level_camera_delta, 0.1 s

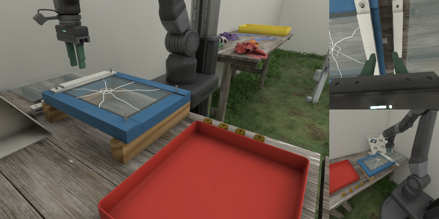R -293 190 698, 0 100 0, -81 0 59, 38. Base. Camera 336, 0 46 89, 100 -1 0

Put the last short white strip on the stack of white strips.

R528519479500499500500 B500500500
